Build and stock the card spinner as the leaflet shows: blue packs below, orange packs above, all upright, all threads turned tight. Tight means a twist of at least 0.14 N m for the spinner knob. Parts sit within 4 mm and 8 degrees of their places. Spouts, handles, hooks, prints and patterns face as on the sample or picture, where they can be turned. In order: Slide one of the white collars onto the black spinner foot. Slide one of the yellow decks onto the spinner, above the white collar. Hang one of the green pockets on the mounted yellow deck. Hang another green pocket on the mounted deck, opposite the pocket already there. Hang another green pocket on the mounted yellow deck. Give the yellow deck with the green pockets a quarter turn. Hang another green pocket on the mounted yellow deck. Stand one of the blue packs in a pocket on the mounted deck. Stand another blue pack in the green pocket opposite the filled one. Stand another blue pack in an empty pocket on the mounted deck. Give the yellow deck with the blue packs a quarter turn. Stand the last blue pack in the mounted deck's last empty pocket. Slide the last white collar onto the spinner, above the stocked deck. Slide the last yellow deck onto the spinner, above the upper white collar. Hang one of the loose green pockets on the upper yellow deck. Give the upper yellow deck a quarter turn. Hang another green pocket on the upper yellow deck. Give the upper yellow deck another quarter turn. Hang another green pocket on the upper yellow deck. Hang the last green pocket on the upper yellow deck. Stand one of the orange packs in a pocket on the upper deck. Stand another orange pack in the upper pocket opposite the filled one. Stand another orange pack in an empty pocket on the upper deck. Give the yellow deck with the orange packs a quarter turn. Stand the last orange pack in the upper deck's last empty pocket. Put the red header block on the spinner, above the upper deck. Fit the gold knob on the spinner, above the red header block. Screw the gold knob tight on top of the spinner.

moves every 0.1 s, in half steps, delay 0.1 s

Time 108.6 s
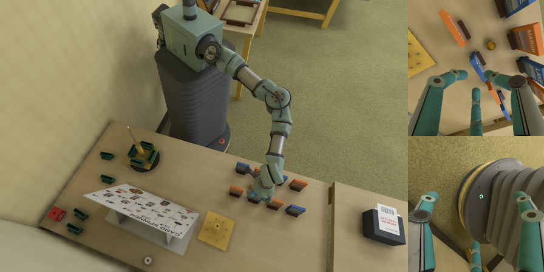C558 R447852578540587472522461410142t500418647i571541647m429541647e425731592 L556738321500600500532500595036t500526647i523487647m477487647e568657387

hold
L500510506
L500528508499498501500
L498544507
L499546504
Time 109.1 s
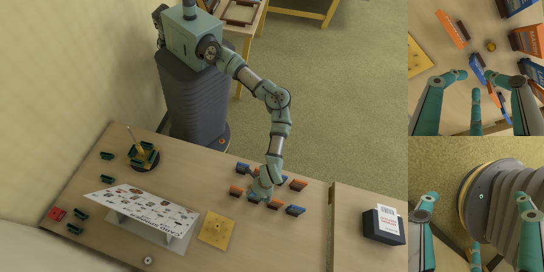C558 R447852578540587472522461410142t500418647i571541647m429541647e425731592 L556742322500600500532500595036t500526647i523487647m477487647e568657387

L499540501
L500530503
L501514501
L500504503
hold
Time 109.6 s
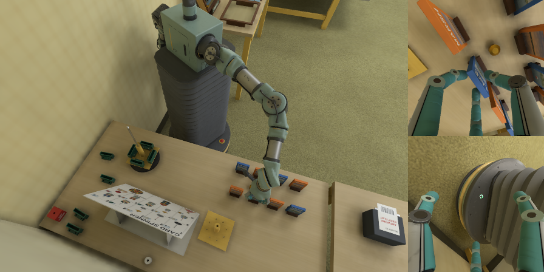C558 R447852578540587472522461410142t500418647i571541647m429541647e425731592 L556750322499600500532500595036t500526647i523487647m477487647e566661385

hold
Lt500491500i493505500m507504500
Lt500488500i490506500m510506500
Lt500487500i489506500m511506500
Lt500498499i497502499m503501499
Lt500496497i494504496m505503496
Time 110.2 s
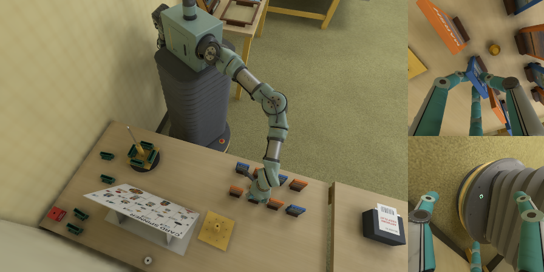C558 R447852578540587472522461410142t500418647i571541647m429541647e425731592 L556750322499600500532500595016t500515648i514491647m486491647e566661385

Lt500494496i493505495m506505495
Lt500493497i495504497m505505497
hold
Lt500493497i499504499m502504499
hold
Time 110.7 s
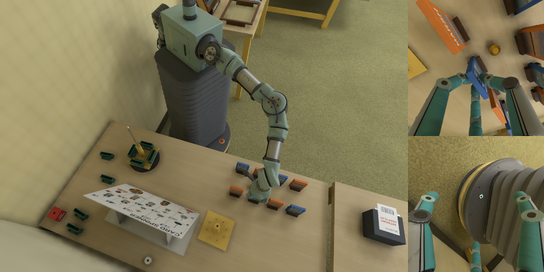C558 R447852578540587472522461410142t500418647i571541647m429541647e425731592 L556750322499600500532500595012t500515646i510492645m489492645e566661385

hold
L500474503
L499450501
L490422496i499505499m501505499
L475412488
